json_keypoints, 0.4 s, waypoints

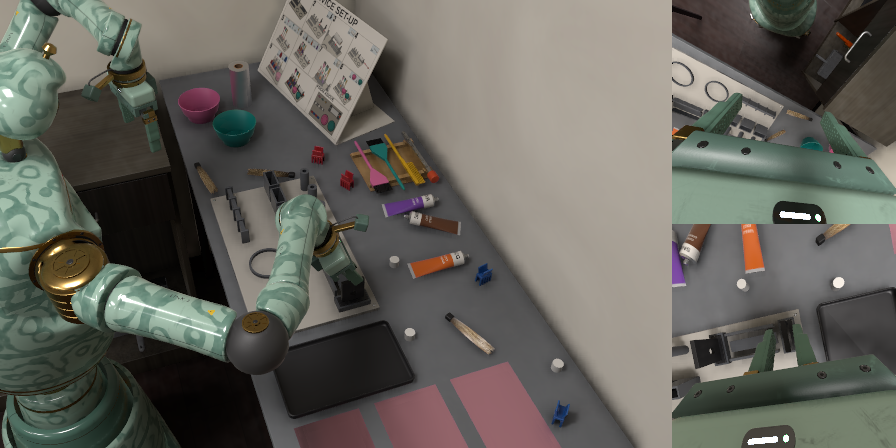R 554 -346 99, 47 -14 -87, -30 -95 -1, 25. L 341 76 288, 0 0 -100, 0 100 0, 110. Base. Camera -38 -1074 1160, 43 57 -70, 80 -60 0
{"right": {"points": [497.8, -329.4, 204.0, 560.9, -324.8, 99.5, 547.2, -368.2, 99.2]}, "left": {"points": [340.9, 75.9, 407.7, 340.9, 140.6, 287.6, 341.3, 10.6, 287.9]}, "base": [0.0, 0.0, 0.000]}

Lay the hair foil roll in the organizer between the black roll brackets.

{"right": {"points": [436.4, -336.2, 321.1, 477.5, -326.9, 206.4, 449.7, -362.7, 202.6]}, "left": {"points": [340.6, 76.0, 407.7, 340.6, 140.7, 287.6, 341.0, 10.7, 287.9]}}
